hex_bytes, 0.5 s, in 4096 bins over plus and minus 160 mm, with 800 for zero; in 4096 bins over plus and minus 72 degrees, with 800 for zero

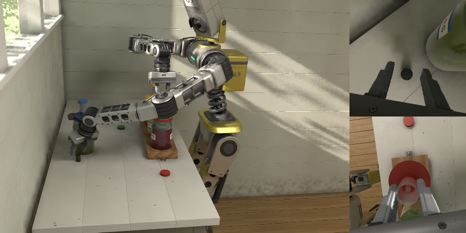R -24 501 1558, 7 97 -25, -96 0 -29, 30. L -367 702 1441, -36 87 34, 68 0 73, 44. Base. Camera 750, 2 34 94, 100 -5 0

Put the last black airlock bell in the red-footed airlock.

7987FD9738047FB800FFF7B98018718008008009A4800800800
